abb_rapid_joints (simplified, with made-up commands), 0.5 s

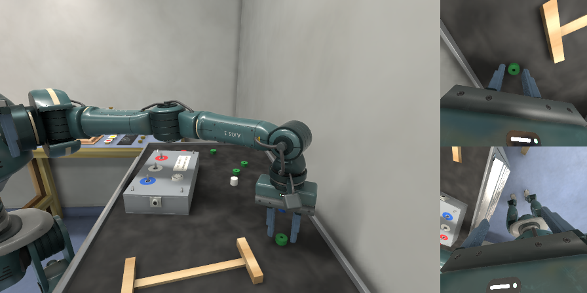R joints 126 7 -81 97 -52 97 -84, 284 52 1300, 0 0 -100, 0 -100 0, 110. L joints 96 38 -94 30 -89 91 104, 608 476 1114, 5 4 -100, -93 -37 -6, 36. Torso joints 500. Base. Camera 778 105 1457, -65 66 -37, 70 71 3
T_ROB_R: MoveAbsJ [126.2,6.7,-81.0,97.4,-52.4,96.6,-84.0], v10, fine, tool0;
T_ROB_R: g_MoveTo 110.0;
T_ROB_L: MoveAbsJ [95.9,38.4,-93.9,30.3,-89.3,90.9,103.7], v10, fine, tool0;
T_ROB_L: g_MoveTo 36.1;
Set_torso [500.1];
Set_base [0.0,0.0,0.0];

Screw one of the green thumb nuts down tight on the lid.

T_ROB_L: MoveAbsJ [94.5,39.1,-93.8,31.6,-89.2,89.3,104.4], v30, fine, tool0;
Set_base [0.1,0.1,0.0];
